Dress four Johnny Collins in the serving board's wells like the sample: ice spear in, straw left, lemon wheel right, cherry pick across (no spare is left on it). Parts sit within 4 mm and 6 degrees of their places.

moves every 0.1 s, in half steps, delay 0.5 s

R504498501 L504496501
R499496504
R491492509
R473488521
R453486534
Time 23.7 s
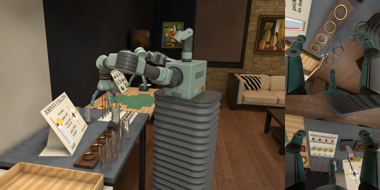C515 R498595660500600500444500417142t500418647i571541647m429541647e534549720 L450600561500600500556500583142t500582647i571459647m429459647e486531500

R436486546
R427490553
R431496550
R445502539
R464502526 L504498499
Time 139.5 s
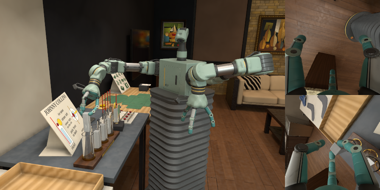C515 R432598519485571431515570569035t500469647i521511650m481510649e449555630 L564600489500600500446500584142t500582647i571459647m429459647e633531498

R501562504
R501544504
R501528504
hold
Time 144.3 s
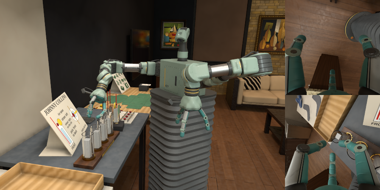C515 R434606532479571433521571568038t500473647i524513647m476514647e446557640 L550600474500600500454500589142t500582647i571459647m429459647e617531472

B543558442
B540555445
B536551450
B532545456
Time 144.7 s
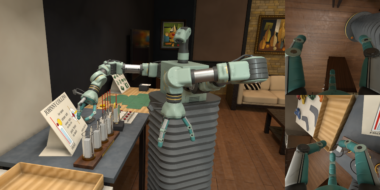C515 R420606526469571437531571564038t500473647i524513647m476514647e448557632 L526600451500600500468500595142t500582647i571459647m429459647e591531439

B527538463
B521530471
B514522479
B508512488
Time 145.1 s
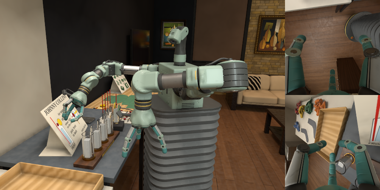C515 R403607523460571442541570558038t500473647i524513647m476514647e448557624 L496600433500600500483500599142t500582647i571459647m429459647e560531411

hold
hold
hold
hold
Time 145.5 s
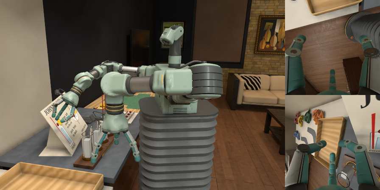C515 R393607522454571446546570554038t500473647i524513647m476514647e448557619 L477600423501600500493500600142t500582647i571459647m429459647e541531397

hold
hold
hold
hold
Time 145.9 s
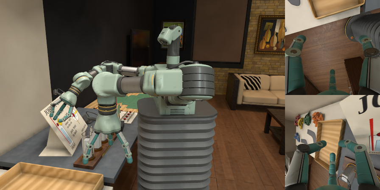C515 R392606523453571447547571553038t500473647i524513647m476514647e448557619 L475600423500600500494500600142t500582647i571459647m429459647e539531396

hold
hold
hold
hold
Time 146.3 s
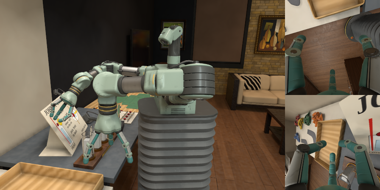C515 R392606522454571447547570553038t500473647i524513647m476514647e447557618 L474600423500600500494500600142t500582647i571459647m429459647e539531396

hold
R506496515502504498500
R510492534502510496500
R518486567507520493500
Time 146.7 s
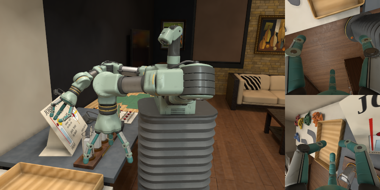C515 R392606523453571447547571553038t500473647i524513647m476514647e448557618 L474600423500600500494500600142t500582647i571459647m429459647e539531396

R524482596509528491500
R529478621512536487500
R533478635512542485500
R534480643512544481500
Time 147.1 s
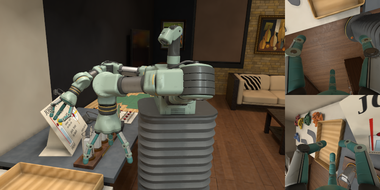C515 R392606523453571448547570553038t500473647i524513647m476514647e448557619 L474600423500600500494500600142t500582647i571459647m429459647e539531396

R534482645512546481500e544454570
R534484647513546479500
R534484647511546479500
R534486647511546477500
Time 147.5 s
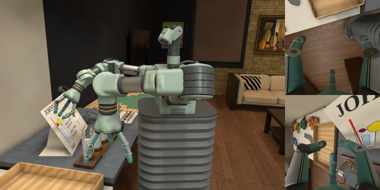C515 R395604537450576458558565549038t500473647i523513647m477514647e452552628 L474600423500600500494500600142t500582647i571459647m429459647e539531396

R534488647509546477500
R533492649507546477500
R535492650505546476500
R535494650505546478500
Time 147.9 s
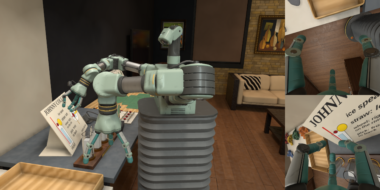C515 R400602559450582474574557537038t500473647i523513647m477514647e459545639 L474600423500600500494500600142t500582647i571459647m429459647e539531396

R533496649503546476500
R533498649503546476500e558494554
R533500649501546476500e558498552
R533502649499546478500e560500550
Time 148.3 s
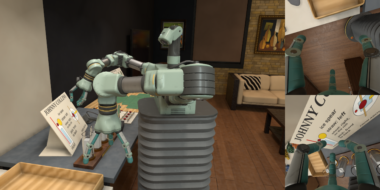C515 R405601581455589489586546520038t500473647i523513647m477514647e467543650 L474600423500600500494500600142t500582647i571459647m429459647e539531396

R533506649497546477500
R531508649497546477500
R533510649495546477500
R531510649495544479500
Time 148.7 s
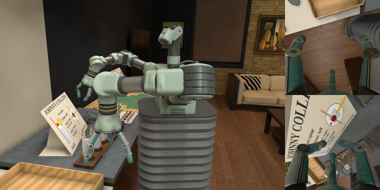C515 R410601603465594500594535499038t500473647i523513647m477514647e477542659 L474600423500600500494500600142t500582647i571459647m429459647e539531396

R533512649493546479500
R533514649491546479500
R534514647490546481500
R532516643490544481500
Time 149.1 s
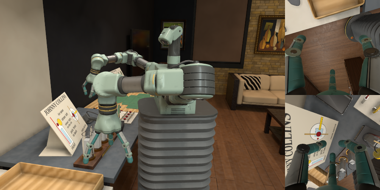C515 R415602626477597505594524476038t500473647i523513647m477514647e486544666 L474600423500600500494500600142t500582647i571459647m429459647e539531396

R529516635490540483500
R526514610492532487500
R520510581493524491500
R514504548497516494500
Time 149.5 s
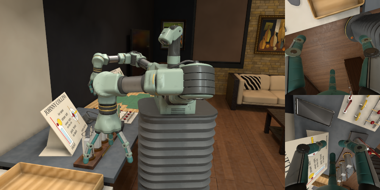C515 R420604648489599505588512454038t500473647i523513647m477514647e493547671 L474600423500600500494500600142t500582647i571459647m429459647e539531396

hold
hold
hold
R502498500
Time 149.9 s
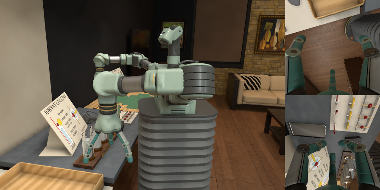C515 R424607667498600501577502436038t500473647i523513647m477514647e496549673 L474600423500600500494500600142t500582647i571459647m429459647e539531396

hold
hold
hold
hold
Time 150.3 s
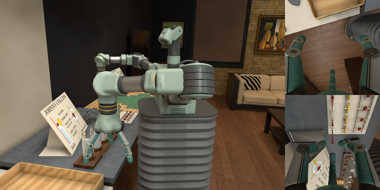C515 R425607672500600500574499432038t500473647i523513647m477514647e496549673 L474600423500600500494500600142t500582647i571459647m429459647e539531396

hold
hold
R503498494
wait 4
R502502498t500505500i495497500m504497500
R502508498500498502500
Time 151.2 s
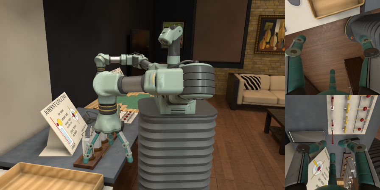C515 R425608671500600500574500432038t500473647i523513647m477514647e496549673 L474600423500600500494500600142t500582647i571459647m429459647e539531396

R502522498t500505500i495497500m505497500
R502532500t500505500i495497500m505497500
R504542501t500505500i495497500m505497500
R502542500t500505500i495497500m505497500
R504538501t500505500i495497500m505497500
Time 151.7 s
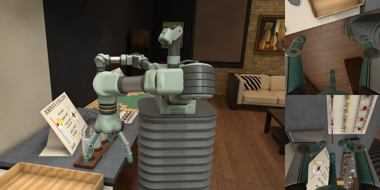C515 R425608671500600500574500432032t500476647i521512647m479512647e496549673 L474600423500600500494500600142t500582647i571459647m429459647e539531396

R502528500t500505500i495497500m505497500
Rt500505500i495497500m505497500
R502506498t500505500i495497499m505497499
Rt500505500i494497499m505497499
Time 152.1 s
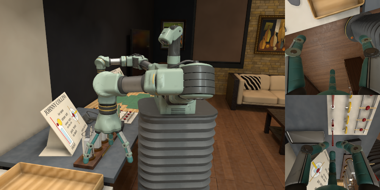C515 R425614671500600500574500433020t500482647i515509647m484509647e496552673 L474600423500600500494500600142t500582647i571459647m429459647e539531396

Rt500505500i495497500m505497500
Rt500501500i499500500m501500500
Rt500503498i496498497m505497497
Rt500505497i493496495m507496495
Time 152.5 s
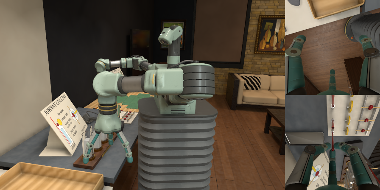C515 R425618671500600500574500433008t500488647i510505647m490506647e496553673 L474600423500600500494500600142t500582647i571459647m429459647e539531396

Rt500505497
hold
hold
R502488500
R502478500
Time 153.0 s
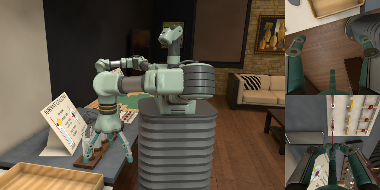C515 R425618671500600500574500433003t500490647i508504647m492505647e496553673 L474600423500600500494500600142t500582647i571459647m429459647e539531396

R502462500e497480496
R502446498
R502432496
R503422490
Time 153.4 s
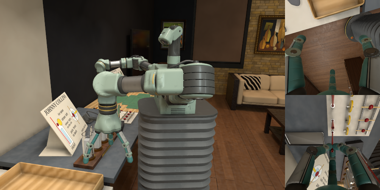C515 R425618671500600500574500433002t500491646i507504646m492504646e496553673 L474600423500600500494500600142t500582647i571459647m429459647e539531396

R506424472
R505428448
R507436414
R506442386
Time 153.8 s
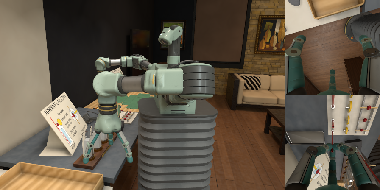C515 R425611671500600500574500433002t500491646i507504646m492504646e496550673 L474600423500600500494500600142t500582647i571459647m429459647e539531396

R507448366
R508454358
R510456354
R511458352
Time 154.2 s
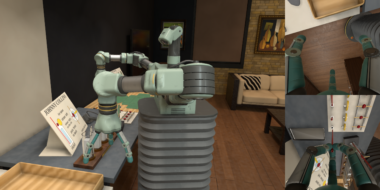C515 R425601665499600500574500433002t500491646i507504646m492504646e496546672 L474600423500600500494500600142t500582647i571459647m429459647e539531396

R511460350e447462457
R511462350
R509462350
R509464350500500500500
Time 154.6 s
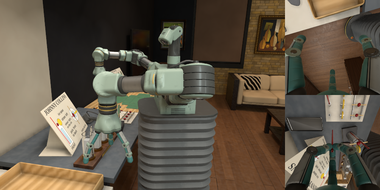C515 R426594645499600500574501433002t500491646i507504646m492504646e492542669 L474600423500600500494500600142t500582647i571459647m429459647e539531396

R509466350
R511468350
R511470350
R511472350
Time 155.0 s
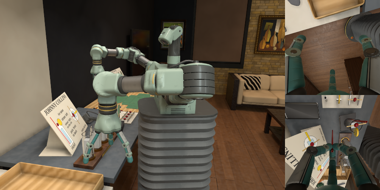C515 R427588623499600500574501433002t500491646i507504646m492504646e484537663 L474600423500600500494500600142t500582647i571459647m429459647e539531396

R509474348
R509476348
R509476348
R509478350
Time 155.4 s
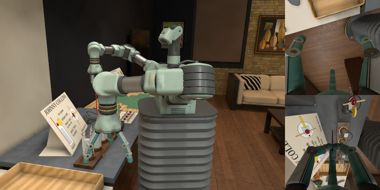C515 R427583600499600501574501433002t500491646i507504646m492504646e474532653 L474600423500600500494500600142t500582647i571459647m429459647e539531396

R511478350
R511480350
R511482350
R511486350
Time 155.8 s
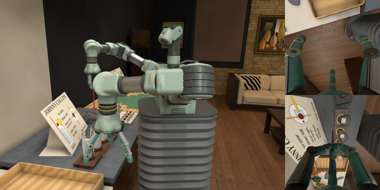C515 R428580577500600501574501433002t500491646i507504646m492504646e464528638 L474600423500600500494500600142t500582647i571459647m429459647e539531396

R511488348
R511492350
R510494354498502500500
R509494364
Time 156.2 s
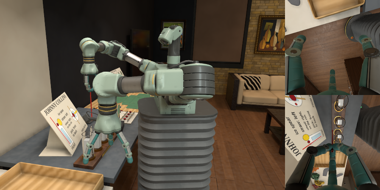C515 R429577554500600501574501433002t500491646i507504646m492504646e456525619 L474600423500600500494500600142t500582647i571459647m429459647e539531396

R508496390
R506496418
R506496452
hold
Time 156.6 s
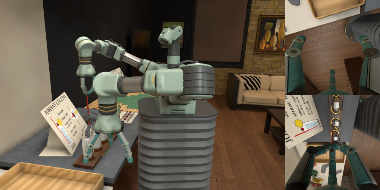C515 R430576532500600501574501433002t500491646i507504646m492504646e452524598 L474600423500600500494500600142t500582647i571459647m429459647e539531396

hold
hold
R502498502
hold
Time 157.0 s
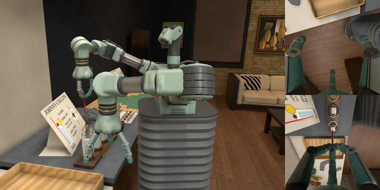C515 R431576516500600501574500432002t500491646i507504646m492504646e452524584 L474600423500600500494500600142t500582647i571459647m429459647e539531396

hold
hold
R503498506
hold
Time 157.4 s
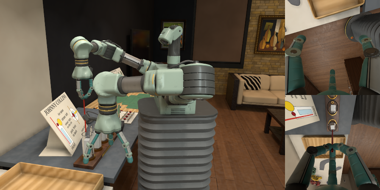C515 R431575515500600500574500432002t500491646i507504646m492504646e452524583 L474600423500600500494500600142t500582647i571459647m429459647e539531396

hold
hold
hold
R498498512
R495500520
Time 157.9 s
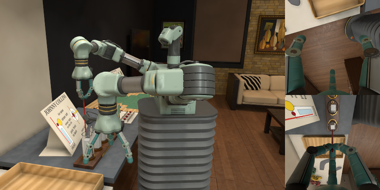C515 R431575515500600500574500432002t500491646i507504646m492504646e452524583 L474600423500600500494500600142t500582647i571459647m429459647e539531396

R490506531m505495496
R490516535
R490528529
R491536521
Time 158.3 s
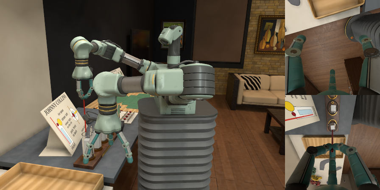C515 R431575516500600500574500432002t500491646i507504646m492504646e452524583 L474600423500600500494500600142t500582647i571459647m429459647e539531396

R493536511500500502500
R491532507501500504500i495496497m506497497
R491526505
R493524505501500504500
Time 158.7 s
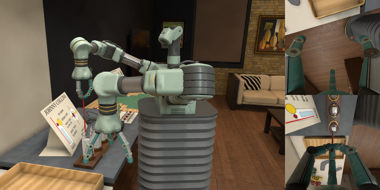C515 R429577520500600500574500432002t500491646i507504646m492504646e451525587 L474600423500600500494500600142t500582647i571459647m429459647e539531396

R495522505
R499520506500500502500
R501516504
R502512502
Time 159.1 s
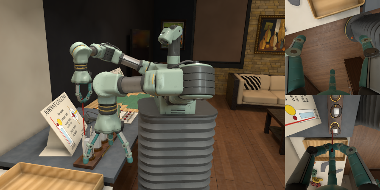C515 R427583521499600501574501432002t500491646i507504646m492504646e450528588 L474600423500600500494500600142t500582647i571459647m429459647e539531396

R502508502
hold
hold
hold
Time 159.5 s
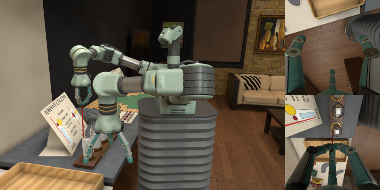C515 R426586521498600501574502432002t500491646i507503646m492504646e449530589 L474600423500600500494500600142t500582647i571459647m429459647e539531396

hold
R504510502
R504524502498500498500
R504548502
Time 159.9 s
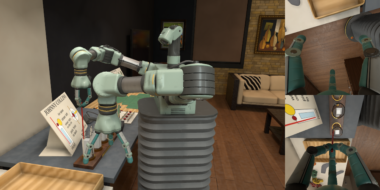C515 R426588521497600501574503432002t500491646i507503646m492504646e448531589 L474600423500600500494500600142t500582647i571459647m429459647e539531396

R502562502497500496500
R499560504497500494500
R498548504497500492500
R493532505497500490500
R493520505497500490500i494497496
R491514505497500490500
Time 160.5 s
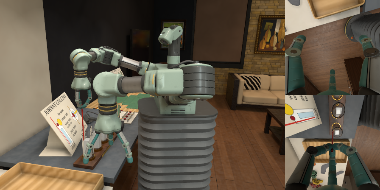C515 R426592521498600500574502432002t500491646i507503646m492504646e447535589 L474600423500600500494500600142t500582647i571459647m429459647e539531396

R491510505497500490500
R491510505495500489500
R491510505495500489500
R491510505495500489500
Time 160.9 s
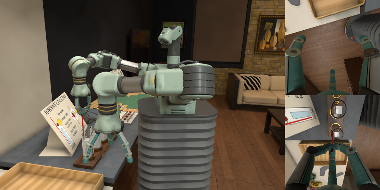C515 R425599522503600499574497432002t500491646i507503646m492504646e446540590 L474600423500600500494500600142t500582647i571459647m429459647e539531396

R493508505497500490500
R495504505
R501500504500500498500
R508496501501500506500
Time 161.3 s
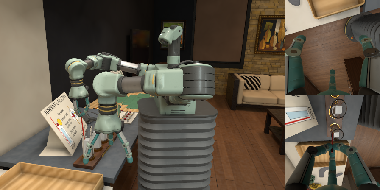C515 R424601522508600497573492433002t500491646i507504646m492504646e445542590 L474600423500600500494500600142t500582647i571459647m429459647e539531396

R516492500502500512500
R521490497504500517500
R525484497503500521500
R523472497506500519500
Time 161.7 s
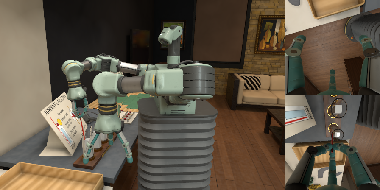C515 R423603522513599496573487433002t500491646i507504646m492504646e445544589 L474600423500600500494500600142t500582647i571459647m429459647e539531396

R518456498504500515500
R512436500
R508420501
R506412503
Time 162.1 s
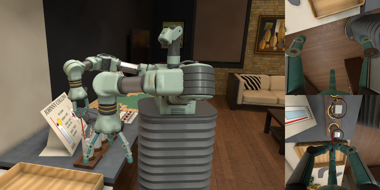C515 R424602522508600497573492433002t500491646i507504646m492504646e445542590 L474600423500600500494500600142t500582647i571459647m429459647e539531396

R506408503
R508410501t500505497i495497497
R512416500
R512430500
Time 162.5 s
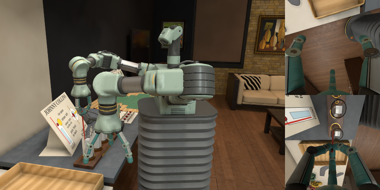C515 R426596521500600499574500432002t500491646i507504646m492504646e447536590 L474600423500600500494500600142t500582647i571459647m429459647e539531396

R512446502
R508466501
R506482503
hold
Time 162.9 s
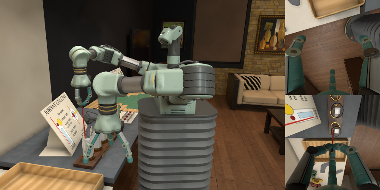C515 R427583521500600499574500432002t500491646i507504646m492504646e450527588 L474600423500600500494500600142t500582647i571459647m429459647e539531396

hold
hold
R512498500
R523498497500500502500
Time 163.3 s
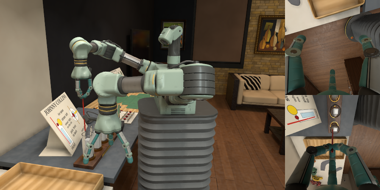C515 R428575521500600500574500432002t500491646i507504646m492504646e452523588 L474600423500600500494500600142t500582647i571459647m429459647e539531396

R537504495
R543510491498500502500
R539524493
R531536496
R522540499499500496500
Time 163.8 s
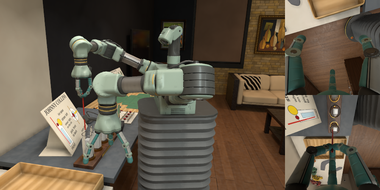C515 R429575521500600500574500432002t500491646i507504646m492504646e452523588 L474600423500600500494500600142t500582647i571459647m429459647e539531396

R516536500497500494500
R514530500497500492500
R512524500497500492500
R512524500
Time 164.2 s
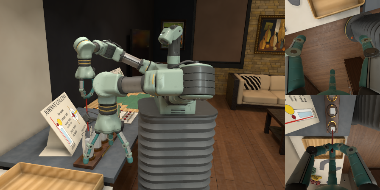C515 R434577519499600499574500432002t500491646i507504646m492504646e451525588 L474600423500600500494500600142t500582647i571459647m429459647e539531396

R508522501
R506518503
R504514502
R502508502
